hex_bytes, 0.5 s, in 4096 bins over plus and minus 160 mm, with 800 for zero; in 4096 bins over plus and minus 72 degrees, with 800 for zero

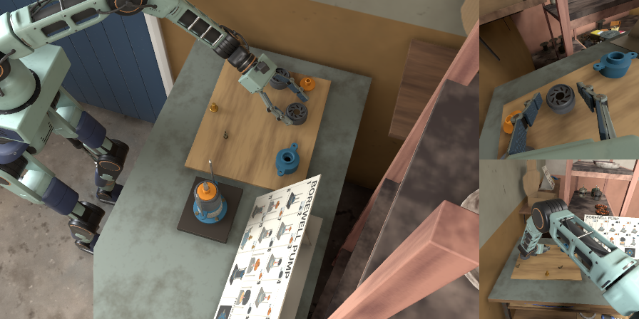R 139 1205 772, 72 53 -45, -53 1 -85, 85. Base. Camera 2054, -2 89 45, 100 2 0

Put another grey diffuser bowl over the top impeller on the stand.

7A580484280080080061E800800800
